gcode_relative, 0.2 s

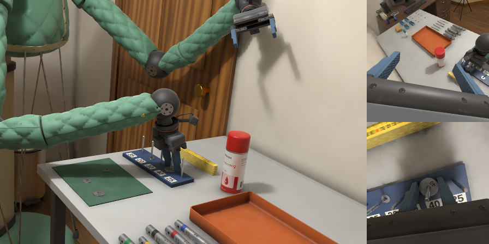R 721 -307 27, 17 20 -97, 74 -67 0, 39. L 899 -124 420, 23 -83 -51, -92 -1 -39, 110. Camera 963 -1548 570, -17 94 -30, 97 21 11

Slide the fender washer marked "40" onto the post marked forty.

T1 G91 G1 X0.3 Y-0.6 Z-1.7 A0.0 B0.0 C0.0 S34.8
